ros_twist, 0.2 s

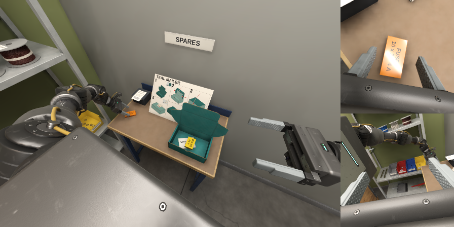R 338 -57 511, -21 97 -7, 97 20 -11, 110. L 477 645 52, 44 -40 -81, -67 -75 0, 74. Base. Camera 117 40 771, 54 34 -77, 53 -85 0

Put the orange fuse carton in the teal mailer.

right_twist: {linear: {x: 0.000, y: 0.000, z: 0.000}, angular: {x: 0.00, y: 0.00, z: 0.00}}
right_gripper: {position: 0.110}
left_twist: {linear: {x: 0.000, y: 0.000, z: 0.000}, angular: {x: 0.00, y: 0.00, z: 0.00}}
left_gripper: {position: 0.074}
cmd_vel: {linear: {x: 0.000, y: 0.000}, angular: {z: 0.00}}
